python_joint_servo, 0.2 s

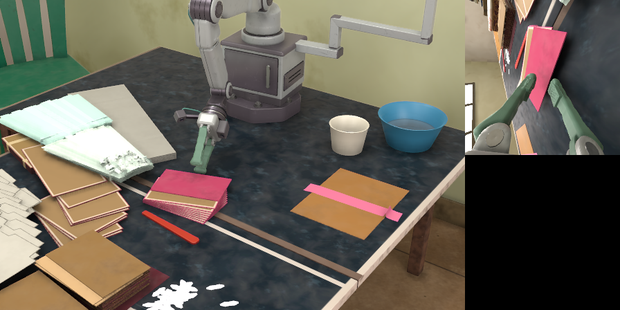R joints -5 76 127 -7 -79 -93, 448 65 554, 81 19 -55, -54 -13 -83, 24. Camera 1573 822 1333, -75 -44 -49, -50 86 -1
arm.servo_j([-0.088, 1.329, 2.214, -0.121, -1.383, -1.629])
arm.gripper.move(0.024)

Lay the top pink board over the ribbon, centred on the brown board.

arm.servo_j([-0.090, 1.358, 2.194, -0.119, -1.391, -1.634])
